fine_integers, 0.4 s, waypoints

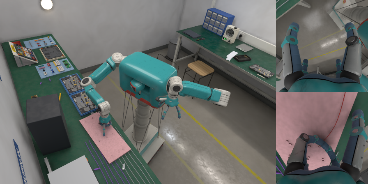R 438 -60 17, 1 0 -100, -60 80 0, 0, tips 0 -4 110, 85 0 117, 0 5 110, -85 0 117. L 271 340 339, 0 0 -100, 0 -100 0, 126, tips 0 73 123, 73 0 123, 0 -73 123, -73 0 123. Base. Camera 1041 604 1181, -62 -41 -67, -60 80 7
43757,-6021,1714,-9885,29764,-53,0,0,-434,11014,8508,0,11678,0,520,11030,-8507,0,11743,27124,34043,33871,31412,-3,-28,12610,0,7272,12312,7279,0,12309,0,-7277,12309,-7279,0,12308,0,0,0

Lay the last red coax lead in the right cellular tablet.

43607,-6607,4328,-9641,29016,358,0,0,-263,10875,7965,0,11941,0,170,10830,-8698,0,11588,27137,34040,33861,31409,-6,-19,12610,0,7273,12312,7279,0,12308,0,-7277,12309,-7280,0,12308,-3,0,-4
